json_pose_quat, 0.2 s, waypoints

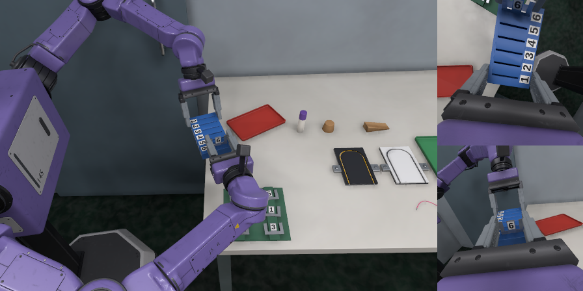R 563 0 170, -18 98 1, 98 18 0, 47. L 532 118 143, 7 -40 -91, -98 -18 0, 82. Camera 511 -571 746, 6 69 -72, 99 -13 -4
{"right": {"position": [0.563, 0.000, 0.170], "rotation": [0.546, -0.451, -0.542, -0.453], "gripper": 0.047}, "left": {"position": [0.532, 0.118, 0.143], "rotation": [0.133, 0.752, -0.626, 0.158], "gripper": 0.082}}

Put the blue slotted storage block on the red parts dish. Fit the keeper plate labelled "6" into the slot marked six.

{"right": {"position": [0.562, 0.002, 0.169], "gripper": 0.037}, "left": {"position": [0.531, 0.118, 0.144], "rotation": [0.134, 0.752, -0.626, 0.160], "gripper": 0.072}}
